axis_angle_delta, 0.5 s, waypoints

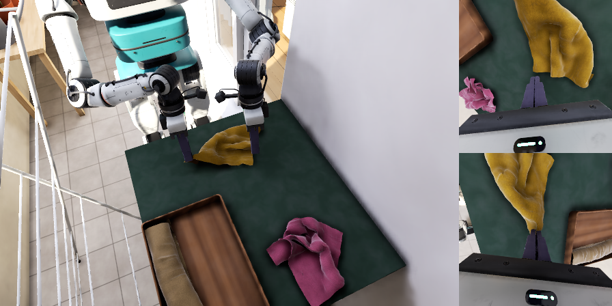R 535 -27 66, 27 0 -96, 95 -17 27, 2. L 593 177 67, 25 0 -97, -93 29 -24, 0. Base. Camera 1050 -74 784, -54 19 -82, 38 93 -3

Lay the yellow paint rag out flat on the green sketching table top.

right position: 0.3 0.0 0.5; rotation: 0.04 -1.00 -0.03 2.1; gripper: 0.3
left position: 0.1 0.0 0.4; rotation: -0.06 -0.90 0.44 1.9; gripper: 1.4
base: 0.0 0.0 0.0
